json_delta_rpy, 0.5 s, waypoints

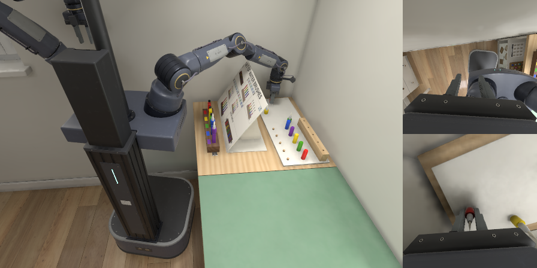R 455 -664 27, 0 0 -100, -100 3 0, 21. L 236 234 422, 0 0 -100, 0 -100 0, 40. Base. Camera -749 -442 806, 73 12 -67, 15 -99 -2

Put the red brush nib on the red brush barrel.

{"right": {"position": {"x": -14.1, "y": 12.4, "z": 73.6}, "rotation": {"roll": 5.1, "pitch": 0.3, "yaw": 17.1}, "grip": 0.10}, "left": {"position": {"x": 0.1, "y": -0.1, "z": 0.0}, "rotation": {"roll": -0.1, "pitch": 0.0, "yaw": 0.0}}, "base": {"forward": -0.2, "left": 0.0, "turn_left": 0.0}}
